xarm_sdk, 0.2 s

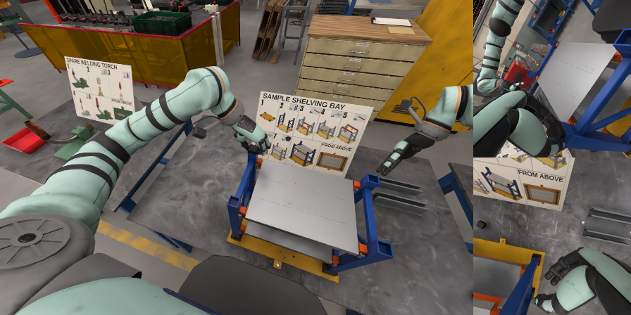R 506 -257 993, -76 53 -37, 27 -26 -93, 24, tips 13 21 105, 18 58 105, 4 58 105. L 423 95 1036, 18 -1 -98, 3 100 -1, 19, tips 8 -22 103, 14 -54 104, 3 -55 105. Base. Head 19 46. Camera 115 25 1393, 59 23 -78, 33 -94 -3
right.set_servo_cartesian([506.2, -257.3, 992.5, -111.9, 2.9, 53.7])
right.set_gripper_position(254)
right.move_thumb(12.7, 21.0, 104.7)
right.move_index(17.6, 57.7, 105.3)
right.move_middle(3.9, 57.7, 105.2)
left.set_servo_cartesian([422.7, 95.4, 1036.5, -179.4, 10.5, 178.3])
left.set_gripper_position(204)
left.move_thumb(8.2, -22.4, 103.4)
left.move_index(13.7, -53.9, 104.1)
left.move_middle(2.7, -54.8, 104.7)
base.move(0.0, 0.0, 0.0)
head.move(19.1, 45.9)

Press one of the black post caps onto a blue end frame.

right.set_servo_cartesian([507.5, -257.1, 992.6, -111.9, 2.9, 53.6])
right.move_thumb(12.7, 20.9, 103.9)
right.move_index(17.3, 57.7, 105.4)
right.move_middle(3.8, 58.3, 104.4)
left.set_servo_cartesian([425.0, 96.6, 1026.1, -179.8, 9.8, 178.3])
left.set_gripper_position(46)
left.move_thumb(17.0, -59.2, 85.1)
left.move_index(16.7, -31.5, 94.2)
left.move_middle(4.4, -40.2, 98.9)
base.move(0.1, 0.1, 0.0)
